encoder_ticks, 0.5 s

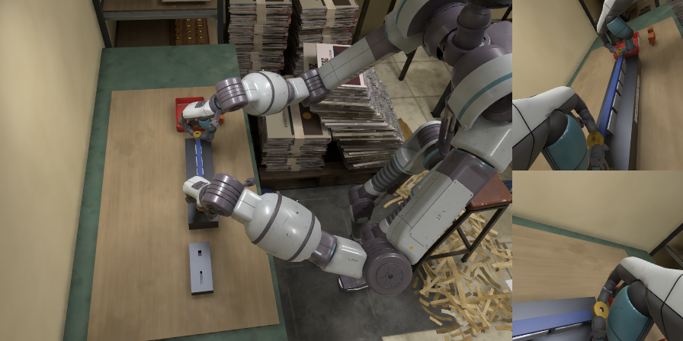R joints 49 14 -30 99 -4 -104 60, 760 -140 85, 1 2 -100, 80 -61 -1, 10, tips 23 36 133, 26 78 134, 9 55 80. L joints 55 30 -31 89 60 -76 -26, 771 149 86, 2 1 -100, -58 82 0, 9, tips 25 -37 133, 26 -79 135, 9 -54 80. Torso joints 532. Camera 774 794 1126, -14 -59 -80, -99 16 6
2606,2211,1709,3169,2004,866,2734,10,23,36,133,26,78,134,9,55,80,2678,2384,1692,3060,2730,1181,1753,9,25,-37,133,26,-79,135,9,-54,80,532

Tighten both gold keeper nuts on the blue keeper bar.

2599,2309,1705,3201,2234,1056,2445,14,24,32,133,26,82,134,9,54,82,2622,2361,1704,3159,2439,1164,2187,13,25,-34,134,26,-83,135,9,-54,81,532
